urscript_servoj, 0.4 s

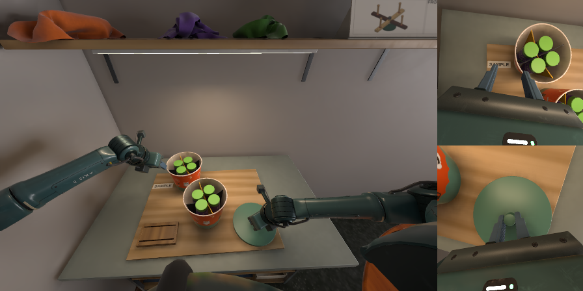R joints 48 63 -91 120 -148 56 59, 373 -231 38, 36 10 -93, 27 -96 0, 21. L joints 69 34 -76 87 -125 64 34, 609 124 191, 49 -19 -85, -35 -94 0, 52. Torso joints 485. Base. Camera 114 -20 628, 78 -19 -59, -23 -97 0
servoj([0.8355, 1.0950, -1.5813, 2.1019, -2.5813, 0.9694, 1.0334]) # right
rq_move(206) # right
servoj([1.2021, 0.5873, -1.3198, 1.5195, -2.1752, 1.1189, 0.5946]) # left
rq_move(135) # left
set_torso([0.485])
set_base([0.000, 0.000, 0.0000])

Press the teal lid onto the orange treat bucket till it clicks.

servoj([0.9629, 1.1962, -1.4843, 2.2894, -2.3777, 1.1185, 0.9565]) # right
rq_move(255) # right
